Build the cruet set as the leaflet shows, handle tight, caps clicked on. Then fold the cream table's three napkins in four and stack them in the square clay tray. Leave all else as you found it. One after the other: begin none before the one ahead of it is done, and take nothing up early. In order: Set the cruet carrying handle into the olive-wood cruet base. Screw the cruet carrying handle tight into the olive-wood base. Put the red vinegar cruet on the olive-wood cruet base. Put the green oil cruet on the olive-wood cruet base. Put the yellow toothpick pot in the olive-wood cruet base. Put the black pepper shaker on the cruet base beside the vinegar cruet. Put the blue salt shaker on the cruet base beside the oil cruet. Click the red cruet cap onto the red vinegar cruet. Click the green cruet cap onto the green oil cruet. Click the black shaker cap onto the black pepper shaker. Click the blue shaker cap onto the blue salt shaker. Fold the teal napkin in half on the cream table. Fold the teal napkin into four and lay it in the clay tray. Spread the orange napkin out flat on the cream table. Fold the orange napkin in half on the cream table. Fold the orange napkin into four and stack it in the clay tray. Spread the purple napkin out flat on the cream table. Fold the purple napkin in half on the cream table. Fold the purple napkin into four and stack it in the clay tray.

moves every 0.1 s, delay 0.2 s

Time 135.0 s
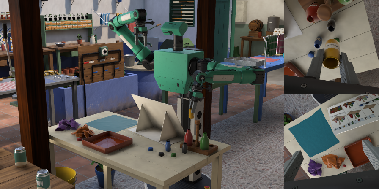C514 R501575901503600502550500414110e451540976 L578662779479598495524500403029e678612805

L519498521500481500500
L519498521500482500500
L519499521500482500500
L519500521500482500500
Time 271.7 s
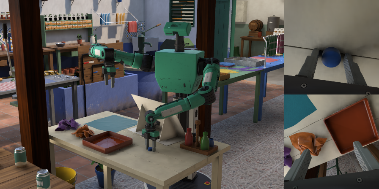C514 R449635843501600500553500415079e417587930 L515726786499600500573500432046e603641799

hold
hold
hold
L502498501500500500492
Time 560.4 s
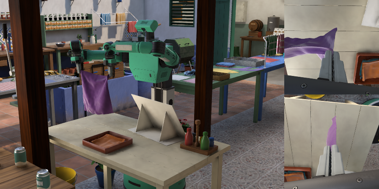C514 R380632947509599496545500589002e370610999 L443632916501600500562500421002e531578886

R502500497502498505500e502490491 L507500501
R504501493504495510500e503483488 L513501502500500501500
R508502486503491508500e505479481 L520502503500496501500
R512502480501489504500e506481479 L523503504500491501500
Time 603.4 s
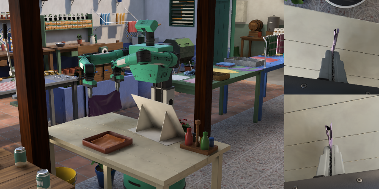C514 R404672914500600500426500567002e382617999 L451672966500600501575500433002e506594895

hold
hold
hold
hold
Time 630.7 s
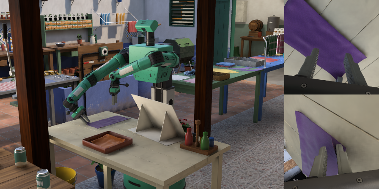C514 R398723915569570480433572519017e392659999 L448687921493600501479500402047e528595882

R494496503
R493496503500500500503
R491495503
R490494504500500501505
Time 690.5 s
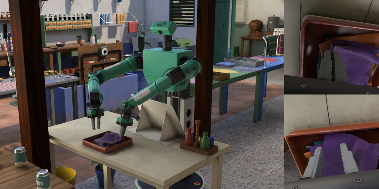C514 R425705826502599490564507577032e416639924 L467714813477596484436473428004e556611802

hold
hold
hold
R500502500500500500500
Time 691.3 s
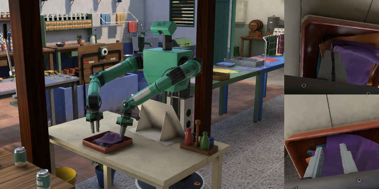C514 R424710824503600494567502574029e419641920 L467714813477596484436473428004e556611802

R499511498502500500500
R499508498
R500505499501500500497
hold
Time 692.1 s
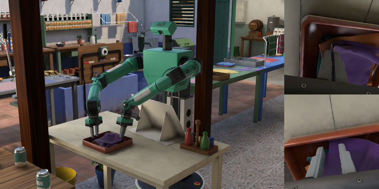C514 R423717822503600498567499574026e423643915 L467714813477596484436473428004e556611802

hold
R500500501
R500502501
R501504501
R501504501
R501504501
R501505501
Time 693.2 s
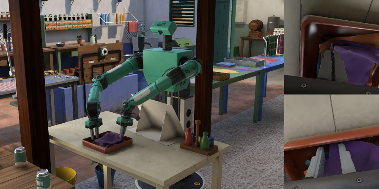C514 R423720822503600498567499574026e425645915 L467714813477596484436473428004e556611802

R500504501
R500505501
R501504501
R501504501
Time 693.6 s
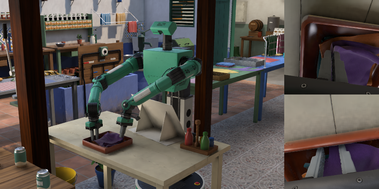C514 R423723822502600497566501575026e425646915 L467714813477596484436473428004e556611802

R501504501
R501505501
R501504501
R501499501
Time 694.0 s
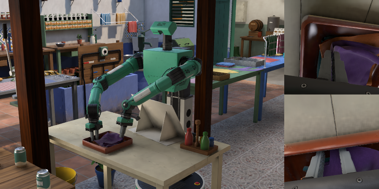C514 R423725822502600497566501575026e426647915 L467714813477596484436473428004e556611802

hold
hold
hold
hold
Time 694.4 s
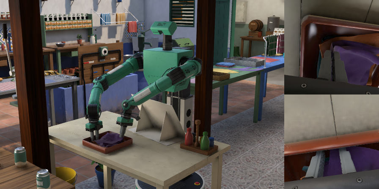C514 R423725822502600497566500575026e426647914 L467714813477596484436473428004e556611802

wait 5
R501500501
hold
R501501501500500500488
hold
hold
R500500501
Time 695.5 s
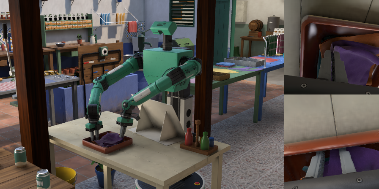C514 R423725822502600497566501575021e426647914 L467714813477596484436473428004e556611802

R500500501500500500497
R500500501500500500493
R501501501500500500494
hold
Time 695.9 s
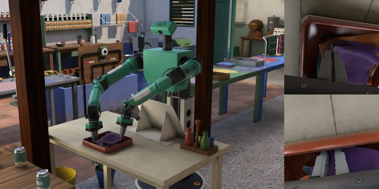C514 R423725822503600497566500575012e426647914 L467714813477596484436473428004e556611802

R501500502
R501500502500500500495
hold
R501501501
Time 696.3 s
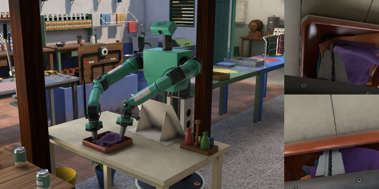C514 R423725822503600497566500575003e426647914 L467714813477596484436473428004e556611802

hold
hold
R500500501
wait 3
R501498501
R501497501
R501494500
R502492500500501501500
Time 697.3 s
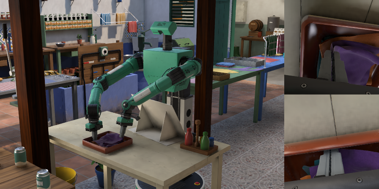C514 R423725822503600497566500575001e426647914 L467714813477596484436473428004e556611802

R502491499
R503491499500500500500
R503491498
R503491498
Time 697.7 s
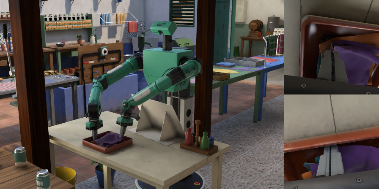C514 R424722822502600498567501574001e425646914 L467714813477596484436473428004e556611802

R503492498
R503493499
R502494499
R502496500
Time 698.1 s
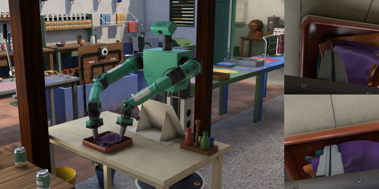C514 R425719820502600498567500574001e425644913 L467714813477596484436473428004e556611802

R501497500
hold
hold
R501499501
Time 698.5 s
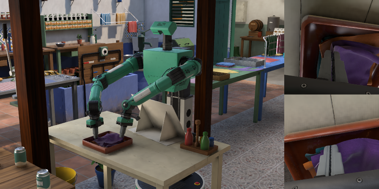C514 R425718820502600498567500574001e425644913 L467714813477596484436473428004e556611802

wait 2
R501499500
R501499498
R501499496
R501498495
R501498494
R501498494
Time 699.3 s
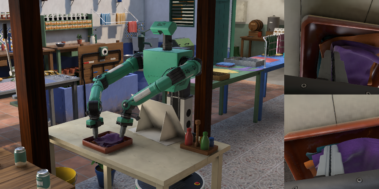C514 R425718819502600498567500574001e426644912 L467714813477596484436473428004e556611802

R500499494499499501500
R498499494498497501500
R498499494497497502500
R497499494497497502500
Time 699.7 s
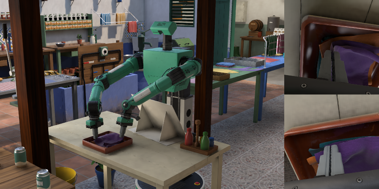C514 R425718816502600497567501575001e429643909 L467714813477596484436473428004e556611802

R498499494497497502500
R498499495497497501500
R498499497
R499499498499499501500
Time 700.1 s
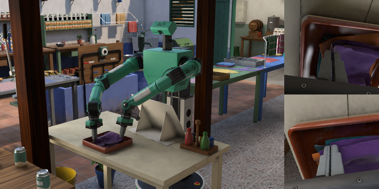C514 R424718813500600494563505578001e429643908 L467714813477596484436473428004e556611802

hold
hold
hold
hold
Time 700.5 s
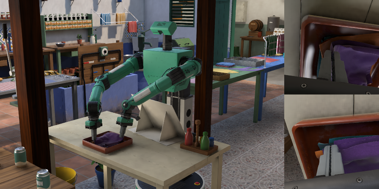C514 R423718811499600492561507579001e430643907 L467714813477596484436473428004e556611802

R500499502
hold
R500499502
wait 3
R500499501
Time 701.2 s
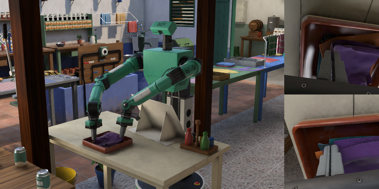C514 R423718812499600492561507579001e430643908 L467714813477596484436473428004e556611802

R499499500499500500500
R498499499
R497499499499500501500
R498499498498500501500
R498498498
R498499499499500501500
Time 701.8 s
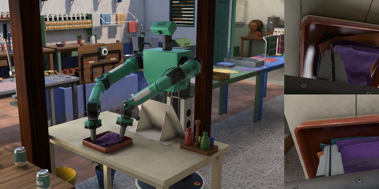C514 R422718811499600491561508579001e430643907 L467714813477596484436473428004e556611802

hold
hold
hold
hold
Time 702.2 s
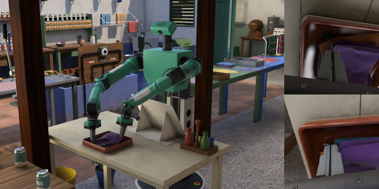C514 R421718810498599489561510578001e430643907 L467714813477596484436473428004e556611802

hold
R500496501 L501498501500500500510
R500494501499500500512 L501496501500500500523
R500494500 L502495502
R499495499500500500505 L502495503
R499494499 L503493504
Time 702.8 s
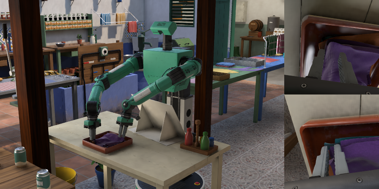C514 R421717810498599488561511578013e430643908 L467713813477596484436473428027e556610802

R500493500 L504491504
R501489501 L505487505
R501485501500500500505 L505484506500500500503
R500484503 L503485505
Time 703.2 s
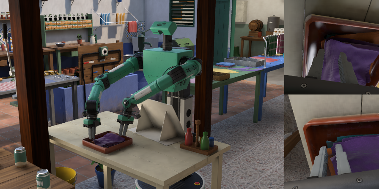C514 R421715809498599489561510578016e430642907 L469711814477596484436473428027e557609801

R500485505500500500506 L500487503500500500503
R501483507 L498486501
R503480509500500500506 L498483500500500500504
R503477512499499500500 L499481498e500489501
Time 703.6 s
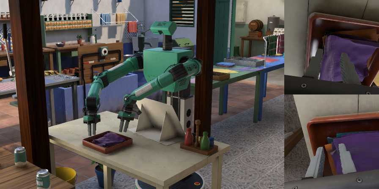C514 R420709810498599489561510578027e427639908 L469705816476596484436472428033e559605801

R504477514498498499506 L499480497500499499505
R504478517497497499500 L500480496501498499500
R504480519496496498505 L501481494502497498504
R504481519496495498500 L502481492502496498500
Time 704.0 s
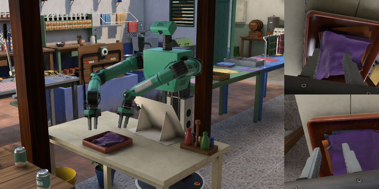C514 R421701814498599487560512579039e421636914 L469698815477596484436473428042e560600801

R504482519496495498504 L502482492502496498503
R505483518497496499500 L502483493502497499500
R504485516497496499500 L502485494502497499500
R503488512498497499500 L502488495
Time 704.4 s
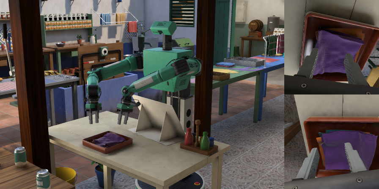C514 R423692823501598481555515582048e414634925 L469690811481597486440477424049e562597800

R502492508498498499500 L501492496501499499500
R502495504 L501495499
R501498502500500500503 L501498500
hold
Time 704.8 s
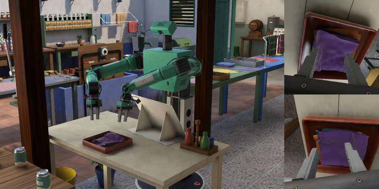C514 R424688827503597477552518584048e410633931 L469686809482598488441479422049e564596800

hold
hold
hold
R501501498500500500495 L503497500500499500505
R502504494501501500488 L505495500500498500511
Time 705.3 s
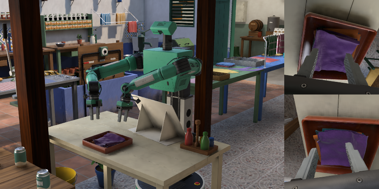C514 R424688827503597478552517584051e410633932 L469686809482598488441480422049e564596800

R503508489502502500500 L508492499500497501500e506495499
R503511485503502501492 L511491498501496501507e508492499
R503512483503502501500 L512489498501496500500e510494498
R503512482503503501492 L513489498501496500507e510495498
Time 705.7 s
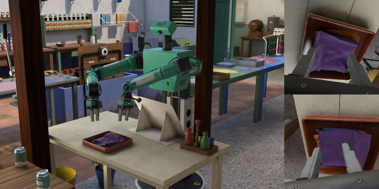C514 R424691824503598480553516583031e412633928 L471684809482598487444479420066e566594800

R503513483503503502500 L512488498501496500500e510496498
R503513483502503502491 L512489498501496500507
R503512483502503501500 L513489498501496500500
R503512482503503501494 L513489498501496500507
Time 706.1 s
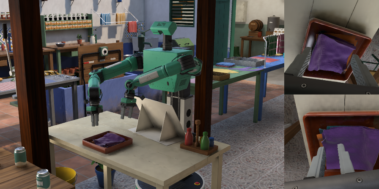C514 R425697816500599485556513582015e418635919 L476679807482598488449480416080e571591799

R503513482503502501500 L512488497501496500500
R503513483503502501494 L512489498501496500507
R502514485502503501500 L512489498501495500500
R503516487502502502500 L512488499501495500507
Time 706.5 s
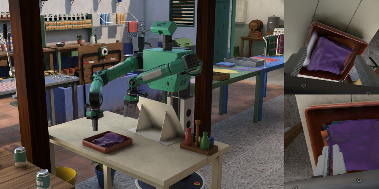C514 R426702808499599489559510580000e426636908 L481675806483598489454482413094e576589798

R503518490501501501500 L512488499500496500500
R503519492 L512489499500496500506
R502519494 L511490499501496500500
R503517495 L509490499501497500503e508495500
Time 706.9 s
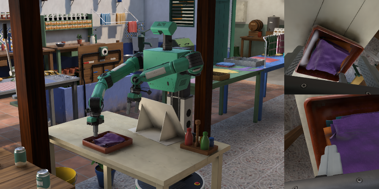C514 R427710802498600492561508579000e436638899 L487671805483598488459482410108e582586798

R503512497 L507492499500498500500
R502507499 L505494500500498500500
R500504501
hold
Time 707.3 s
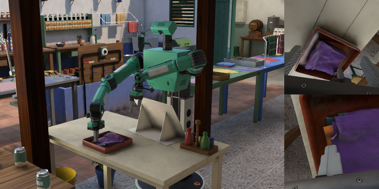C514 R428717800498600492561508579000e443641895 L490667804483598488463483409110e586584798

hold
hold
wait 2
R501498503 L500499503
hold
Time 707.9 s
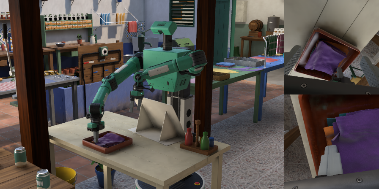C514 R428718799498600492561508579000e445642894 L490667804484598489464483408110e587584798

L499499502
hold
hold
R500499503
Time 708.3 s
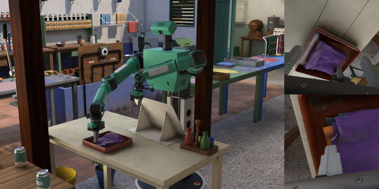C514 R428718800498600491561508579000e444642895 L490667804484598489464483408110e587584798

R499500504
R497501505500501501500
R497502506
R496502506
R495501507
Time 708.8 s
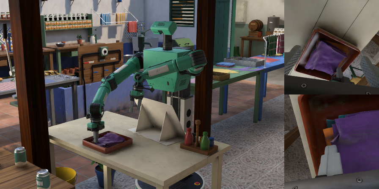C514 R428718800497600492561508579000e444642895 L490667804484598489464483408110e587584798

R495500507
R495499507
R495499507
R495499507
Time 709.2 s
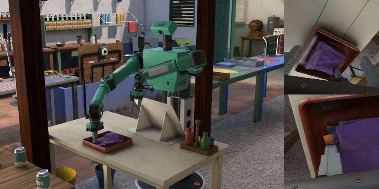C514 R426719802497600492562509578000e441642897 L490667804484598489464483408110e587584798

R495499507
R495499507
R495500507
R495501507
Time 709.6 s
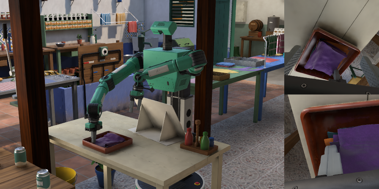C514 R423719804497600492562509578000e439643899 L490667804484598489464483408110e587584798

R496501507
R496501506
R496502506
R497503505
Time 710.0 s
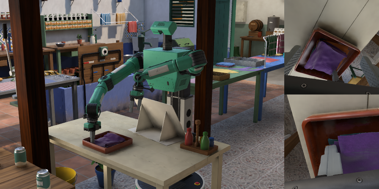C514 R421720806497600492562509578000e437643901 L490667804484598489464483408110e587584798

R498502504
R499501503
hold
hold
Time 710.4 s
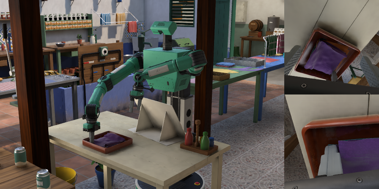C514 R420722808497600492562509578000e436644902 L490667804484598489464483408110e587584798

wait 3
R500495501
R499491501499499500500
R498486501
R497483502
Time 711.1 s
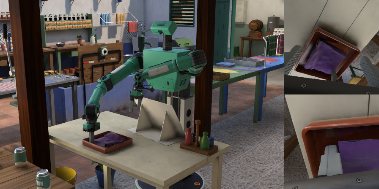C514 R419721808497600492562509578000e436644902 L490667804484598489464483408110e587584798

R497480503
R498480504
R499480505
R500480506500500500514
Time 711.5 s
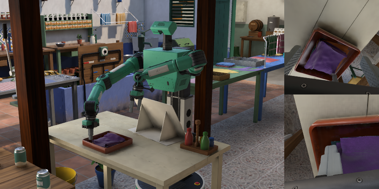C514 R418715808497600491561509579000e433641904 L490667804484598489464483408110e587584798

R501481509499499500500
R502482510498498499527
R501483512497497499500
R502483512497497498512
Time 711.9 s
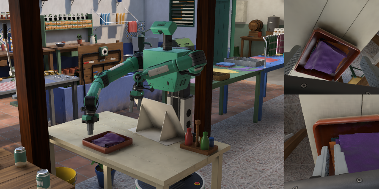C514 R418707810497599490560510579014e428637908 L490667804484598489464483408110e587584798

R503484513497497498500
R504484513497497499513
R503484512497498499500
R503484512497498499513
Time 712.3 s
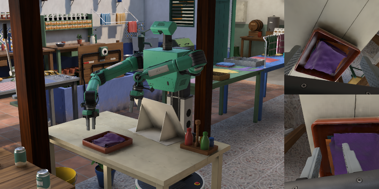C514 R419701814499599486557512581039e421636915 L490667804484598489464483408110e587584798

R503484513497497499500
R503484513497497499510
R502485511497497499500
R502487510498498499505
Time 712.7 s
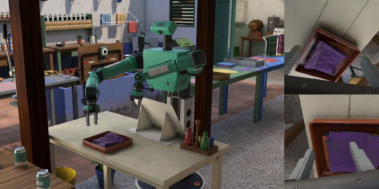C514 R420694819501598481554515582065e415634923 L490667804484598489464483408110e587584798

R502489508498498499500 L501499501
R502492506
hold
hold
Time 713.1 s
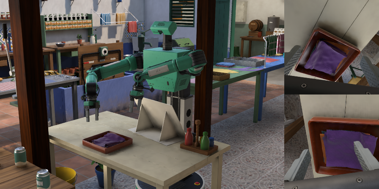C514 R420689823502597478552518584080e412632928 L490667804484598489464483408110e587584798

hold
R501499501
hold
R501499500
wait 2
